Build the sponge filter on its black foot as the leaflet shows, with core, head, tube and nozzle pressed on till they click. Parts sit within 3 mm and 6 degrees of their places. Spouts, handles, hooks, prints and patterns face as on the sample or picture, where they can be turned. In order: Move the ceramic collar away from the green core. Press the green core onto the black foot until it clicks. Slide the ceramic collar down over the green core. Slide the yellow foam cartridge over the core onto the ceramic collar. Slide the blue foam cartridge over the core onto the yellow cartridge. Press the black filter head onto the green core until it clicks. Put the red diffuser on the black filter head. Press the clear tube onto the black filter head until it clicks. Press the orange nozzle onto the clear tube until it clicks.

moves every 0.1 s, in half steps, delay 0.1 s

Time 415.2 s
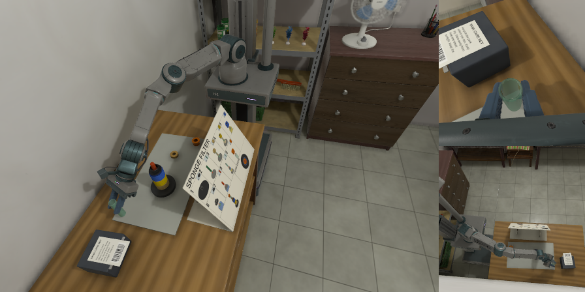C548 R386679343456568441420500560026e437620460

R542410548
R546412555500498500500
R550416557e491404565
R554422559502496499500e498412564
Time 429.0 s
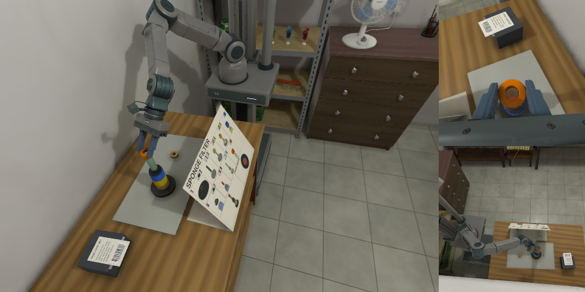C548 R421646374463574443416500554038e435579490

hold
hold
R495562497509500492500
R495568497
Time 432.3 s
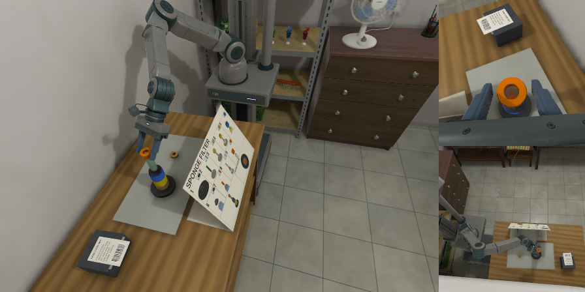C548 R421648374463574444416500555056e435579490

R501476502
R505456509
R513442518500500500524
R526442541
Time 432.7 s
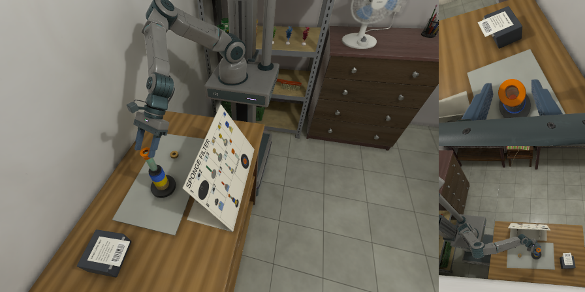C548 R421641375463574444416500555056e437574494

R537450560e519452557
R541460568
R538466562
R530476545
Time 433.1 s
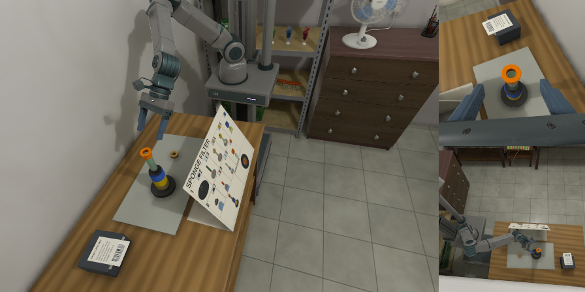C548 R429631388463574444416500555080e443564506

R520486527
R507494512
hold
hold
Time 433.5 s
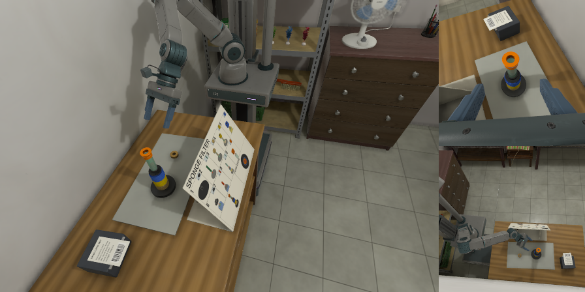C548 R433628393463574444416500555080e445561510

hold
hold
hold
hold
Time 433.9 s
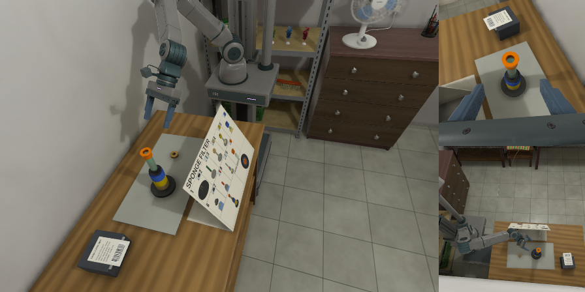C548 R433628393463574444416500555080e445561509

hold
hold
hold
hold
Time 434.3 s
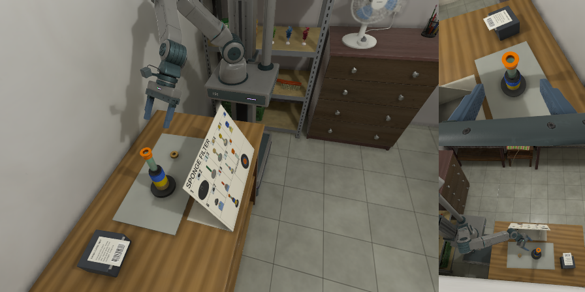C548 R433628393463574444416500555080e445561509

done
